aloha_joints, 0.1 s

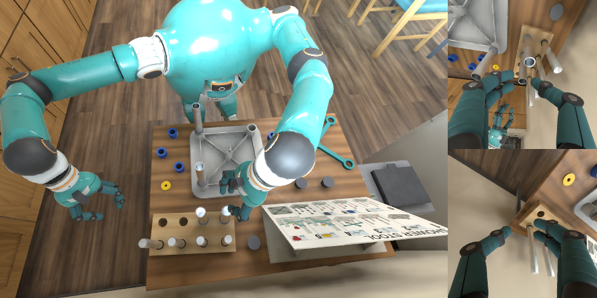R joints 3 92 47 105 97 -88 -92, 459 -477 205, 30 11 -95, -35 94 0, 36, tips 0 -27 145, 12 27 147, -12 27 147. L joints 141 13 -72 31 -68 92 42, 575 -172 289, -6 -32 -94, 98 -18 -1, 27, tips 0 23 143, 12 -21 145, -12 -21 145. Torso joints 314. Base. Camera 667 -246 787, -40 20 -89, 39 92 4
[2.463, 0.226, -1.264, 0.542, -1.180, 1.603, 0.740, 0.21, 0.000, 0.023, 0.143, 0.012, -0.021, 0.145, -0.012, -0.021, 0.145, 0.053, 1.614, 0.821, 1.836, 1.695, -1.540, -1.604, 0.29, 0.000, -0.027, 0.145, 0.012, 0.027, 0.147, -0.012, 0.027, 0.147, 0.314, 0.000, 0.000, 0.000]

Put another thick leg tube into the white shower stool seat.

[2.440, 0.225, -1.278, 0.562, -1.198, 1.526, 0.838, 0.31, 0.000, 0.028, 0.145, 0.012, -0.027, 0.146, -0.012, -0.027, 0.146, 0.053, 1.613, 0.821, 1.835, 1.696, -1.540, -1.604, 0.29, 0.000, -0.027, 0.145, 0.012, 0.027, 0.146, -0.012, 0.027, 0.147, 0.314, 0.000, 0.000, 0.000]
